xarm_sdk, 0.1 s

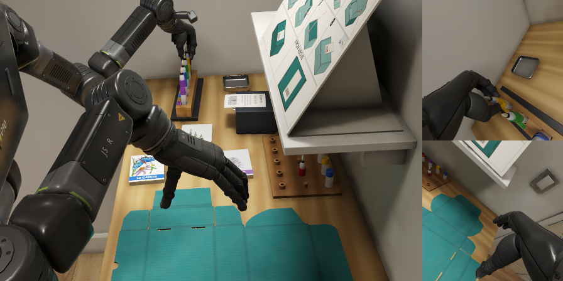R 407 -199 262, 0 0 -100, 100 0 0, 96, tips 15 -12 123, 21 106 124, 4 106 125, -13 107 122, -28 104 102. L 419 665 127, -1 0 -100, -57 -82 0, 8, tips 16 -34 124, 24 -58 125, 6 -56 125, -10 -42 56, -22 -42 51. Base. Camera 384 -882 807, 5 84 -54, 99 -9 -5
right.set_servo_cartesian([407.4, -199.4, 261.5, 179.8, -0.1, 90.0])
right.set_gripper_position(850)
right.move_thumb(14.9, -12.1, 123.1)
right.move_index(21.1, 105.7, 124.2)
right.move_middle(3.9, 106.3, 125.3)
right.move_ring(-12.5, 106.7, 121.6)
right.move_little(-28.1, 104.4, 102.2)
left.set_servo_cartesian([418.7, 665.4, 126.5, -180.0, 0.4, -34.9])
left.set_gripper_position(75)
left.move_thumb(15.6, -34.0, 124.0)
left.move_index(24.0, -58.4, 125.5)
left.move_middle(6.1, -56.5, 125.2)
left.move_ring(-9.7, -41.7, 56.2)
left.move_little(-21.9, -41.6, 51.0)
base.move(0.0, 0.0, 0.0)

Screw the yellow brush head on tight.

left.set_servo_cartesian([418.3, 666.6, 126.1, -179.8, 0.0, -60.4])
left.set_gripper_position(0)
left.move_thumb(16.6, -52.0, 118.0)
left.move_index(22.0, -47.4, 121.5)
left.move_middle(6.0, -48.5, 121.1)
left.move_ring(-10.7, -43.5, 55.4)
left.move_little(-21.3, -41.0, 51.2)
base.move(-0.1, -0.1, 0.0)
